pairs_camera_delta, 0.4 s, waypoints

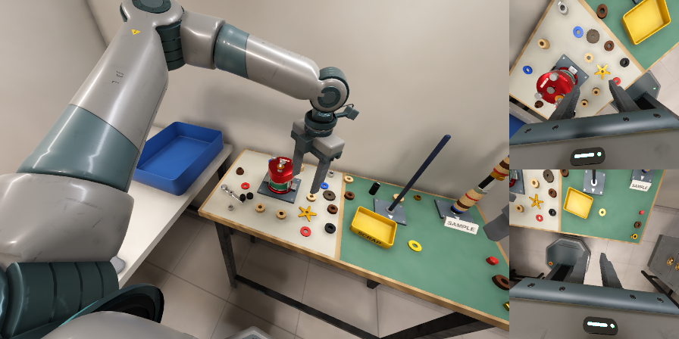R 389 99 293, 0 74 68, 93 25 -27, 29. L 147 30 564, 0 73 68, 49 59 -64, 72. Base. Camera 1319, 0 -74 -67

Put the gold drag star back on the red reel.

R: position x=+0 y=+0 z=+0 | L: position x=+23 y=+63 z=+21 rotation rx=+0.0 ry=-40.0 rz=-37.2 | base forward=+0 left=+0 turn_left=+0.0
